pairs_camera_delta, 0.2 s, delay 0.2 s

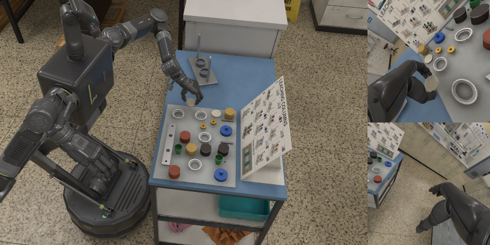R -268 126 1009, -4 65 76, 95 27 -18, 96, tips 15 -12 123, 21 106 124, 4 106 125, -13 107 122, -28 104 102. L 36 -109 1701, -2 60 80, -98 -18 11, 43, tips 14 -18 124, 23 -76 125, 6 -76 125, -10 -43 56, -22 -42 51. Base. Camera 1283, 3 -65 -76

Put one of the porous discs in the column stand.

R: position x=+0 y=+0 z=+0 rotation rx=-0.1 ry=+0.0 rz=+0.0 | L: position x=+9 y=-86 z=+61 rotation rx=+0.1 ry=-2.8 rz=-3.5 grip=-15 thumb thumb_x=+1 thumb_y=-15 thumb_z=-2 index index_x=-1 index_y=+9 index_z=-2 middle middle_x=+0 middle_y=+7 middle_z=-2 ring ring_x=+0 ring_y=+0 ring_z=+0 little little_x=+1 little_y=+1 little_z=+1 | base forward=+0 left=+0 turn_left=+0.0
